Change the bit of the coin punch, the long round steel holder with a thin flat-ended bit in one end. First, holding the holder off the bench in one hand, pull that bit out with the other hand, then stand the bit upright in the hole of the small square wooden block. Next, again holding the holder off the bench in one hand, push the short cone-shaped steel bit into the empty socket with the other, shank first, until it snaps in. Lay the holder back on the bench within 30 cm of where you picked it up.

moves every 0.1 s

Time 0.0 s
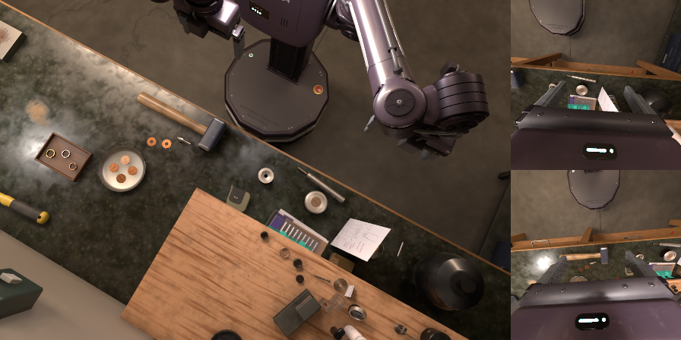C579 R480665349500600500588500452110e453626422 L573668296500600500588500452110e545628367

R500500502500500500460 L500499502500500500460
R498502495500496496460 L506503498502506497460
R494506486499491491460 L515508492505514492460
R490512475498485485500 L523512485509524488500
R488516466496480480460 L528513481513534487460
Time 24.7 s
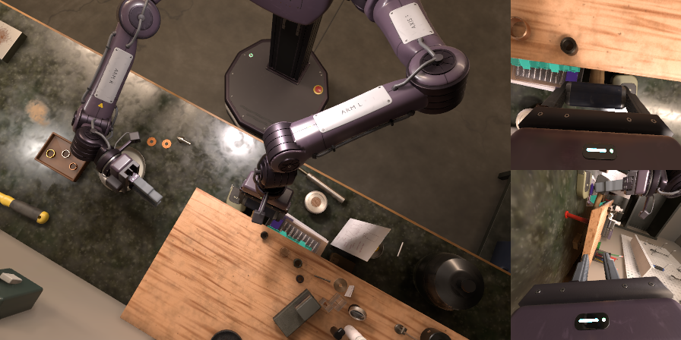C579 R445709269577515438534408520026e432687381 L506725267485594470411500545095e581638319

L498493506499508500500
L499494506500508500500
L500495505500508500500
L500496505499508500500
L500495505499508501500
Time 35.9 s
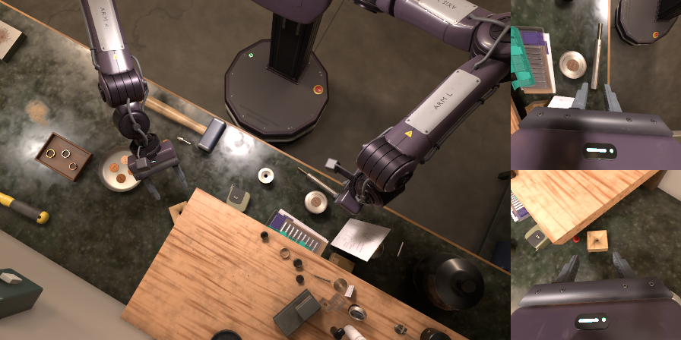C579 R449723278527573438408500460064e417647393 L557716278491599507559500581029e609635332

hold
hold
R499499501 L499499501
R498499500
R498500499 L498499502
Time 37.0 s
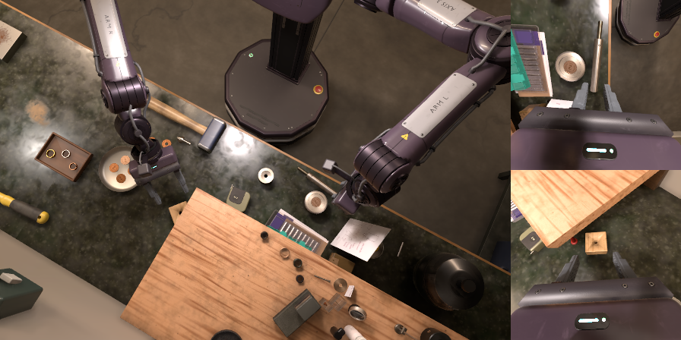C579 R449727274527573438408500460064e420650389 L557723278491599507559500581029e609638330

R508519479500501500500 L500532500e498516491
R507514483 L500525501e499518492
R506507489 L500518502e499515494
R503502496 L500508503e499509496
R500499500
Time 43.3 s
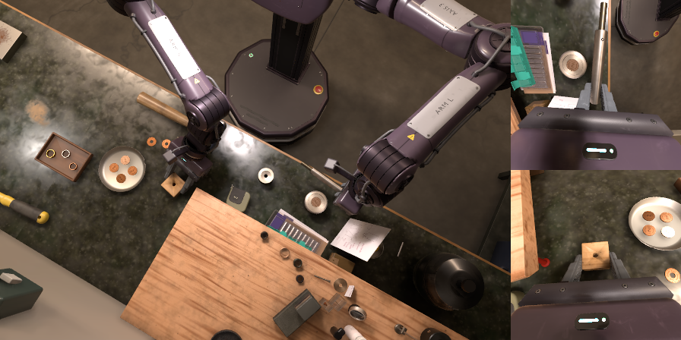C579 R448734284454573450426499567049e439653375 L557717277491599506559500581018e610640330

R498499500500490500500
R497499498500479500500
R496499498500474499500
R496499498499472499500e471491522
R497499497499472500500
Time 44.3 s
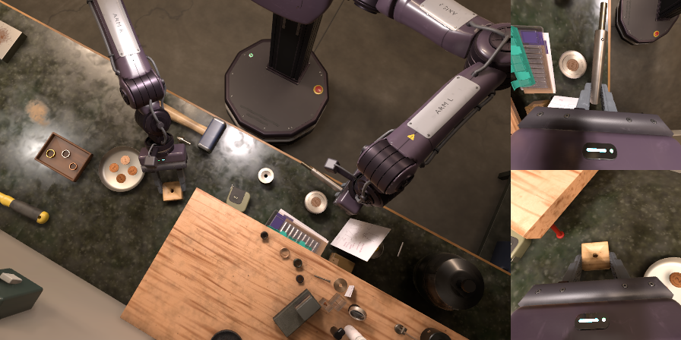C579 R447734280511574433401500483049e417650392 L557717277491599506559500581018e610640330

R499499497499475500500
R499499498500479500517
R500499500500488500500
R500499501500496500500
hold
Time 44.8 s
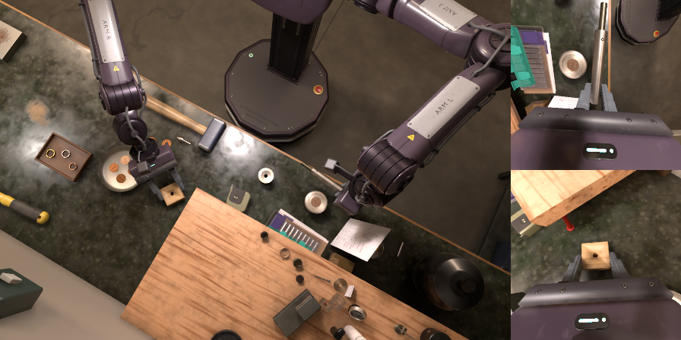C579 R447734278531573440411500454049e417652392 L557717277491599506559500581018e610640330

hold
hold
R499497502
R499485504
R499472507499501499500
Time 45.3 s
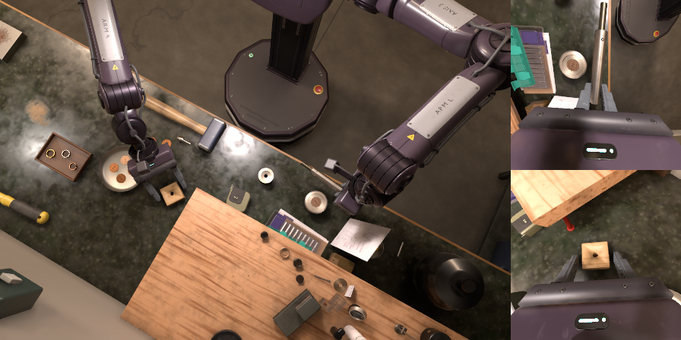C579 R446731278531573440411500454066e416651392 L557717277491599506559500581018e610640330

R506470512498505494500
R514474516497509488500 L498497502500500501500
R522473521496513482500 L486494503498501505500
R528468526495515477460 L472492505496502510500
R531466529494515473500e479511533 L460489508494503515500e509506504
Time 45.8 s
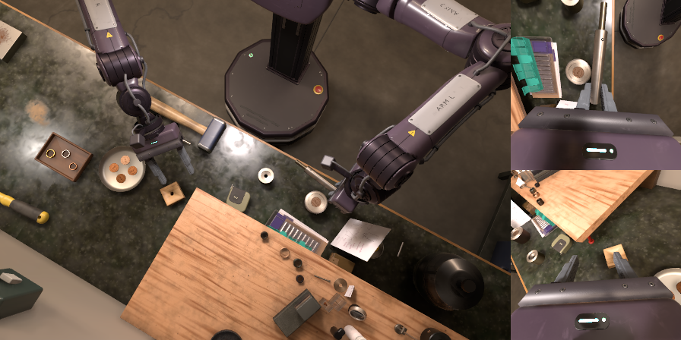C579 R456715288536560429407522471066e406650407 L551715278484599503560507580018e612641331

R532468530494515471500 L451488509492503519500e511509505
R534473531495514469500 L447488509491503520500
R535477532495512468500 L446491510491503521500e510520502
R534482532495510467500 L446494509491503521500e507520500
R533486531495508467500 L449496508491503519500
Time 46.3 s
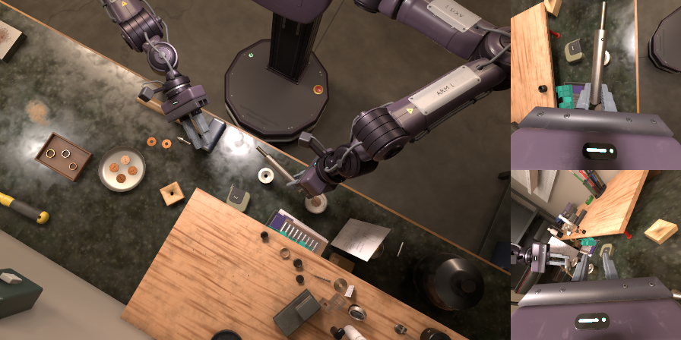C579 R474701305542529414430570489026e399661422 L523711282450586490556541572018e619649333

R526490526496506473500 L459496507492502516500
R518494519497504481500 L470497506494501512500
R510497511498502490500 L484498504497501507500
hold
hold
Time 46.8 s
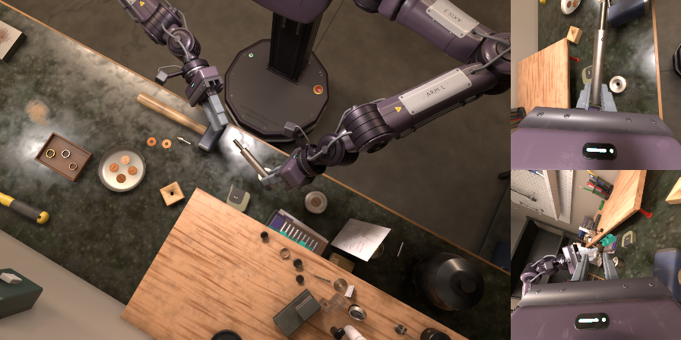C579 R483698313542512410453588490026e398670425 L509711284436575484549556567018e619653333

hold
hold
hold
R506502495e503500488
R512505488e506502478
R517508483e509506472
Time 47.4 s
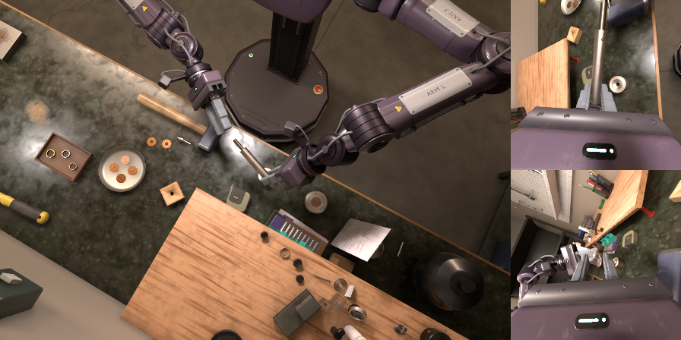C579 R484699311542513410453588490026e399670420 L509710284436575484549556567018e619653333

R519508481e511507470
R516507484e510504475
R510504490 L500497502
R505500497
R501499501
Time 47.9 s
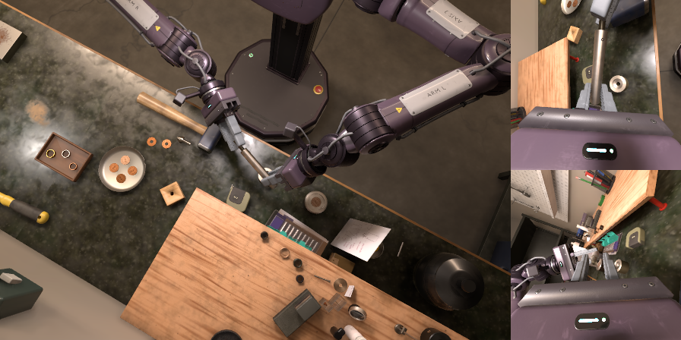C579 R493702302543513410453588490026e403672409 L509710284436575484549556567018e619653333

hold
R499499501500499500474
hold
hold
hold
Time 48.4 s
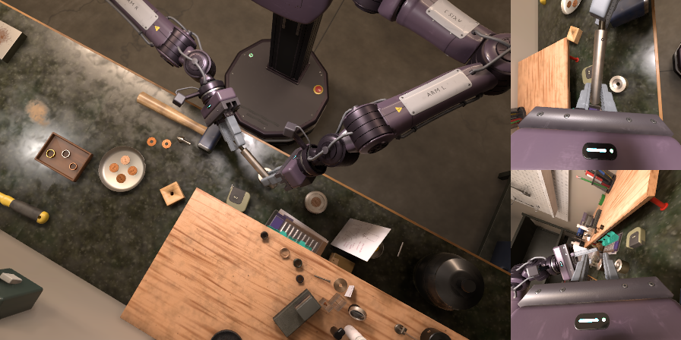C579 R492702302543513411453588490025e403672409 L509711284436575484549556567018e619653333

hold
hold
hold
R500500502
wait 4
R500500502
hold
R500500502500500500500
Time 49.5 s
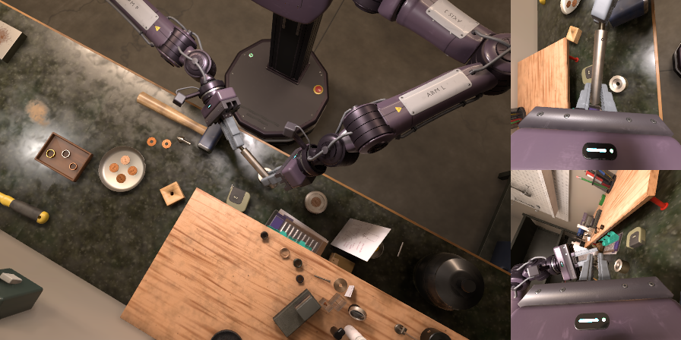C579 R493702302543512411454588490008e403673409 L509711284436575484549556566018e619653333

hold
hold
R495498507
R491496512
R487495515
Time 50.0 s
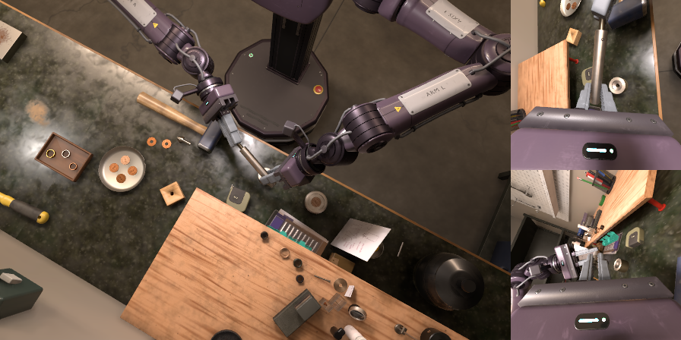C579 R491702305543512411454588489008e402672411 L508710285436575485550556566018e619653333

R485495516
R486495516
R488494515
R489494514
R489494511500500501500
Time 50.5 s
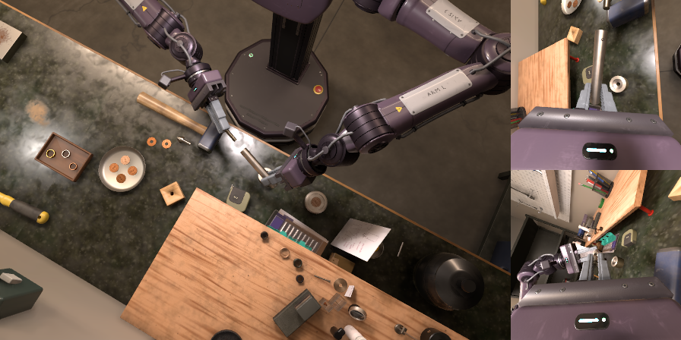C579 R483699312543513411453588490008e398670422 L509710284436575484549556567018e619653333

R487495502503500506500
R485497492508500513500e500474499 Le498500498
R481498485512499519500e504464490
R477498483514498523500e507461486
R473499482516498525500
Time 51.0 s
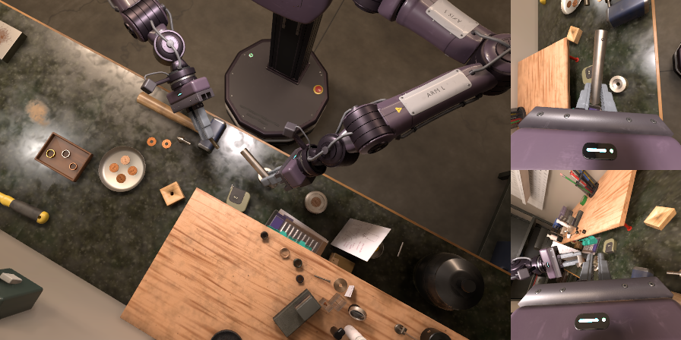C579 R473698305537542417428569503008e399656422 L509711284436575484549556567018e619653333

R472501483517497525500
R472505484517495524500
R473508484517493524500
R473512484518492523500e531471463
R472514485519492521500e536474461
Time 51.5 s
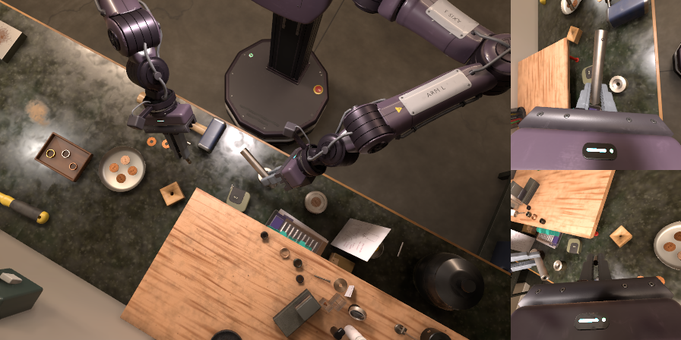C579 R459702296520576438406532509008e411639406 L509711284436575484549556567018e619653333

R472515485519491520500
R474516486519490519500
R479514490515492515500
R485509493510494510500
R491504498505497505500
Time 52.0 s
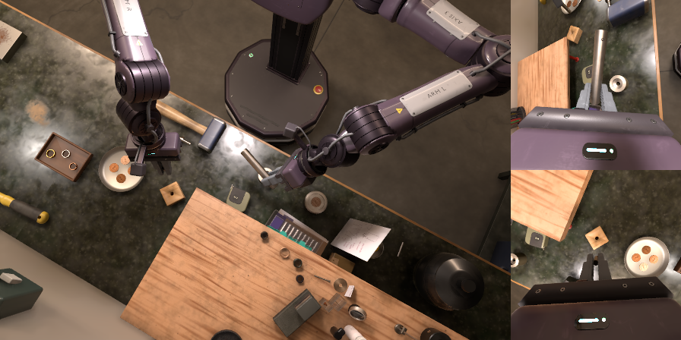C579 R447710288501594467400500498008e432633387 L509711284436575484549556567018e619653333

R496501501
hold
R499499502500500500500
hold
hold
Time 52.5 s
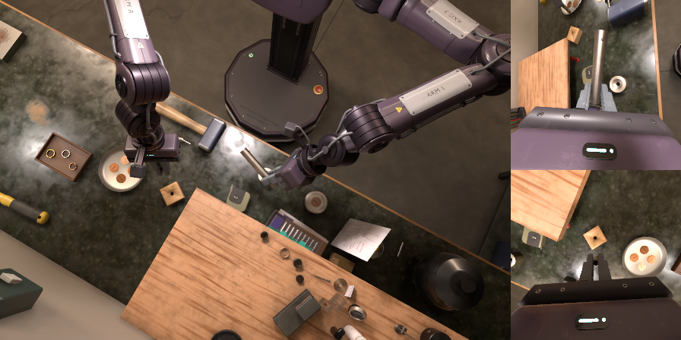C579 R446710289501595468400500497008e433633386 L509710284436575484549556567018e619653333

R500505494495500500500
R500510486490500500500
R500515480487500499500
R501518478485500499500
R501517484489500500500
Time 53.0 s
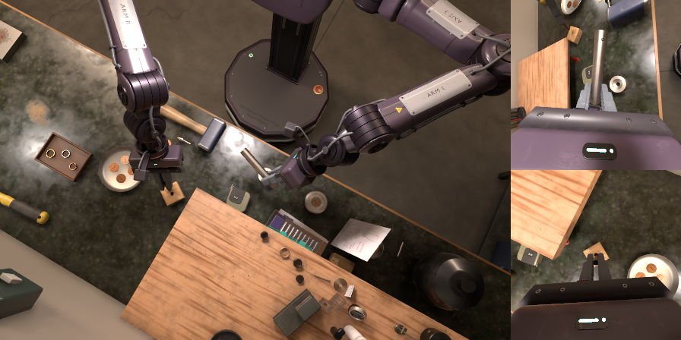C579 R447718279501587450400500498008e429639386 L509711284436575484549556567018e619653333

R501514493494500500500
R500509499
R500505502
R499502502
R499503502
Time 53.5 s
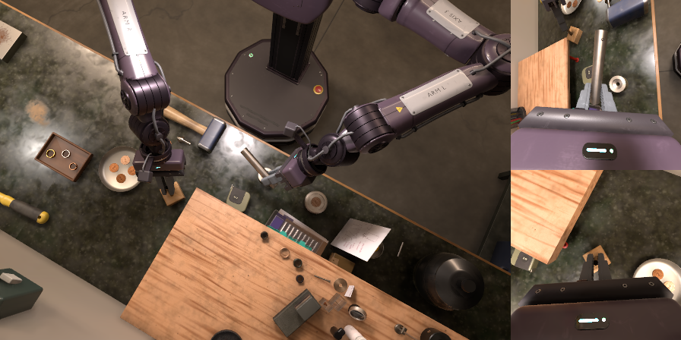C579 R447722277501585447400500498008e427642385 L509710284436575484549556567018e620653333

hold
R499503504
hold
R500503505
R501501504
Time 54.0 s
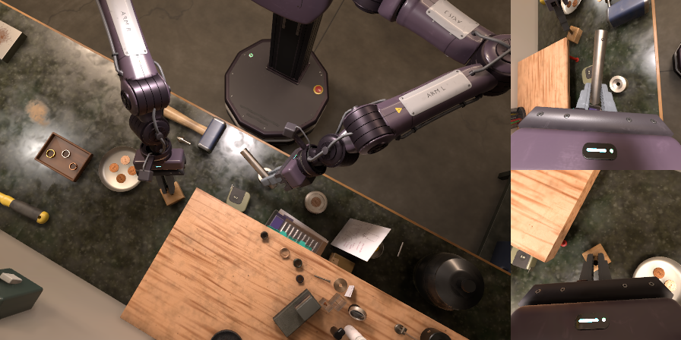C579 R447723278501585447400500498008e427642386 L509711284436575484549556567018e619653333

R500499504501500500500
R499499501507500500500
R499501498513500500500
R500504496515500501500
R501505497513500501500
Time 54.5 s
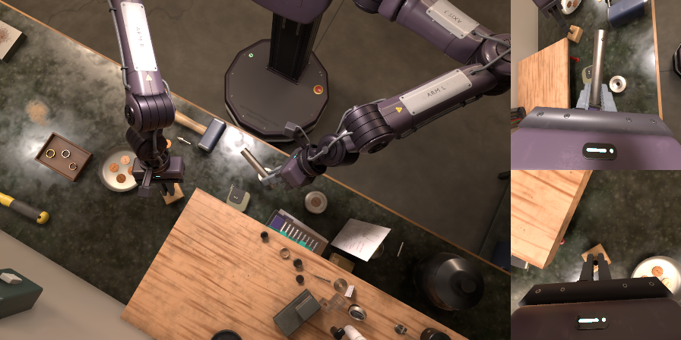C579 R447725277501593464400500497008e437644379 L509711284436575484549556567018e620653333

R501503499507500500500
R500502502
hold
R499500503
hold
